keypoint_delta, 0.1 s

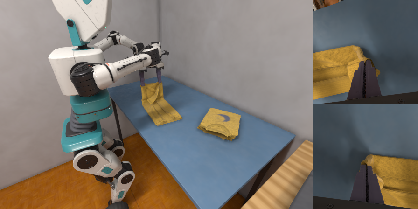R 9 388 1043, 8 98 15, 35 12 -93, 2. L -119 390 992, 0 99 12, -36 -12 93, 2. Base. Camera 555, -2 50 87, 100 4 0

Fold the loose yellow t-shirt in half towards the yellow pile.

R499500501502500496498500504 L500500501500500496497500504 B500500500
